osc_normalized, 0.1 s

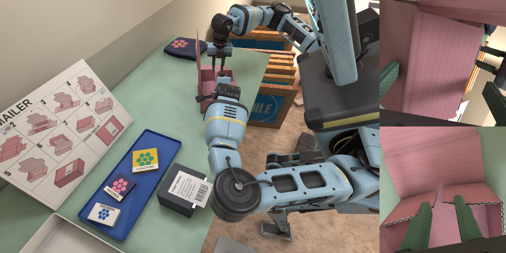R 533 -287 80, 0 1 -100, -97 -23 0, 30. L 488 -69 116, 19 -80 -57, 12 -55 82, 110. Base. Camera 423 593 641, 19 -63 -75, -96 -27 -2

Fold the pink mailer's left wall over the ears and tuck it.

[0.000, 0.000, 0.000, 0.000, 0.000, 0.000, 0.46, 0.000, 0.000, 0.000, 0.000, 0.000, 0.000, -0.99, 0.000, 0.000, 0.000]
